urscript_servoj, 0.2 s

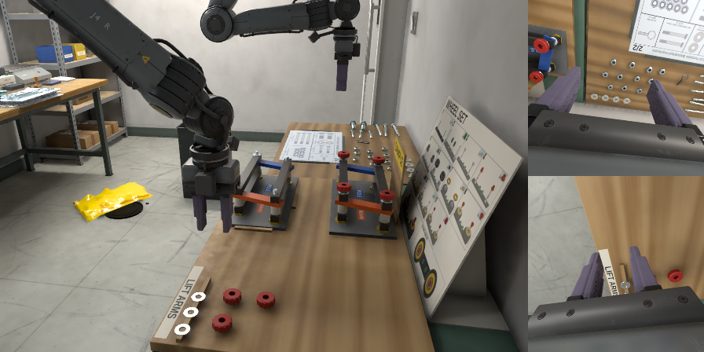R joints -52 37 -7 109 -24 -47 142, 75 -337 887, 0 0 -100, 100 1 0, 39. L joints -24 0 2 125 2 -102 -5, 292 262 1049, 0 0 -100, 0 100 0, 94. Torso joints 697. Base. Camera 298 -998 1267, -17 91 -38, 98 19 -1
servoj([-0.9021, 0.6456, -0.1179, 1.9027, -0.4259, -0.8253, 2.4817]) # right
rq_move(150) # right
servoj([-0.4144, -0.0084, 0.0394, 2.1860, 0.0436, -1.7717, -0.0821]) # left
rq_move(0) # left
set_torso([0.697])
set_base([0.000, 0.000, 0.0000])

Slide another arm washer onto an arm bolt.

servoj([-0.8891, 0.6885, -0.0509, 1.7919, -0.4950, -0.7063, 2.4947]) # right
servoj([-0.4142, -0.0076, 0.0388, 2.1854, 0.0435, -1.7713, -0.0811]) # left
set_base([0.000, 0.000, -0.0001])
